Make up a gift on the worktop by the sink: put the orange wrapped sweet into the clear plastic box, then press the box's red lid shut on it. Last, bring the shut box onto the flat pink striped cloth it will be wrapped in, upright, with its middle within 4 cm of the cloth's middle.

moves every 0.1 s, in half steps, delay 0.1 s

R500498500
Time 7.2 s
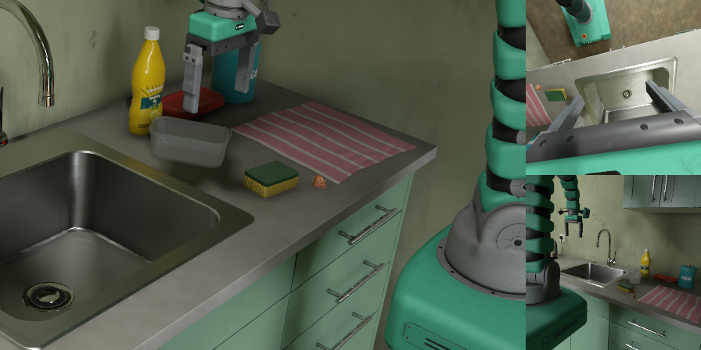C527 R500625542501600499442500419110e554533534

R507504511502500502500
R519514526502498504497
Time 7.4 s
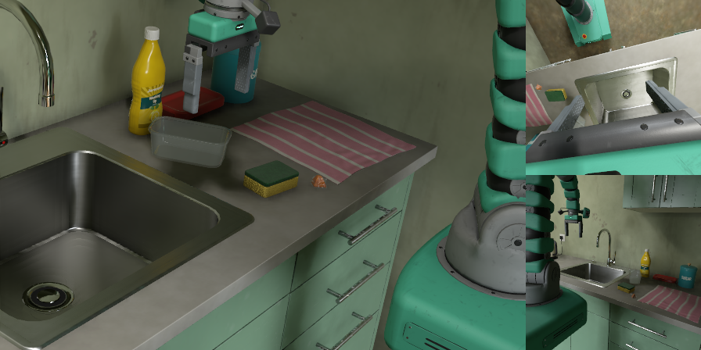C527 R500625542501600500442500419110e554533534

R535526546503496506500
R547538565505496509488
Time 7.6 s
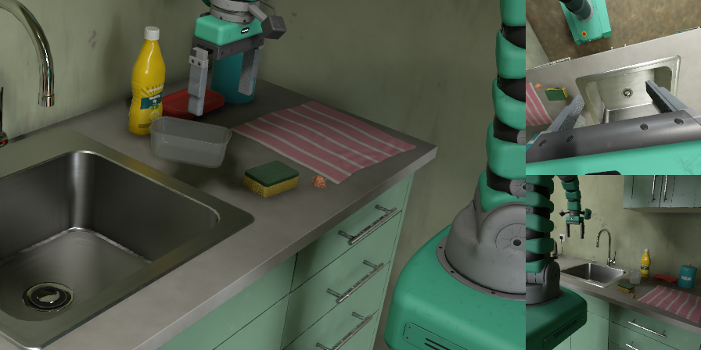C527 R502628546499600500443499418109e555533535

R554544576507494513500
R558548580509494513492
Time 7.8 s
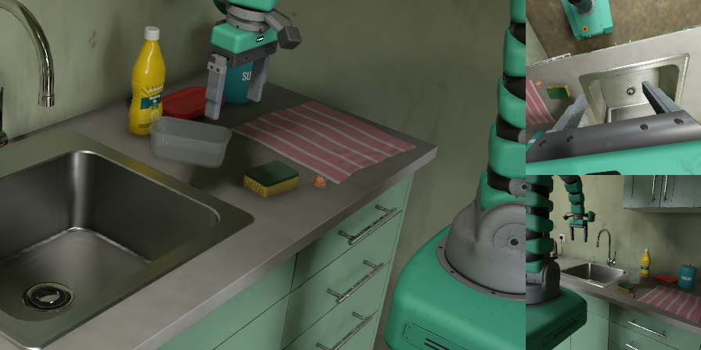C527 R508633553495600502444499417098e560534539

R558548580509494511500
R558546580509494511491
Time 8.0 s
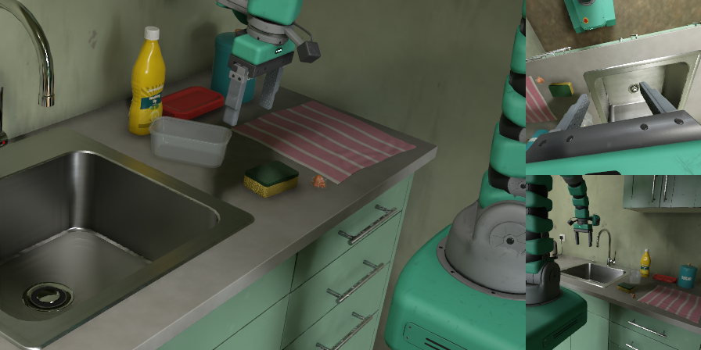C527 R514638562490599504446498416090e566535544

R560548581507494511500
R560548581509496511491
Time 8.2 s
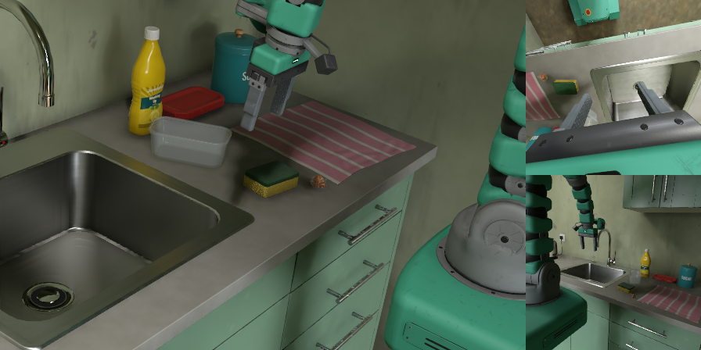C527 R520644570485599506448498414081e571537549

R560550583509496511500
R558546582509494511492
